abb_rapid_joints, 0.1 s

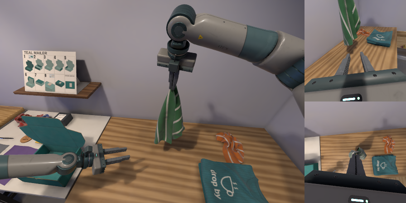R joints 106 17 -79 98 -93 100 92, 629 -11 1409, 35 0 -94, -20 -98 -7, 2. L joints 48 74 -94 127 131 8 -76, 473 204 1066, 52 -74 -42, -82 -58 0, 41. Torso joints 933. Base. Head 8 36. Camera 143 14 1674, 80 11 -59, 14 -99 0
T_ROB_R: MoveAbsJ [105.7,17.0,-78.7,98.0,-93.4,100.3,92.3], vmax, fine, tool0;
T_ROB_R: g_MoveTo 2.4;
T_ROB_L: MoveAbsJ [48.1,74.0,-94.4,126.9,130.8,7.6,-76.5], vmax, fine, tool0;
T_ROB_L: g_MoveTo 40.7;
Set_torso [933.2];
Set_base [0.0,0.0,0.0];
Set_head [8.0,36.1];

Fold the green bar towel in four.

T_ROB_R: MoveAbsJ [107.4,18.1,-80.9,98.4,-91.5,98.9,100.3], vmax, fine, tool0;
T_ROB_R: g_MoveTo 1.3;
T_ROB_L: MoveAbsJ [45.0,72.6,-92.4,126.9,129.5,9.4,-76.2], vmax, fine, tool0;
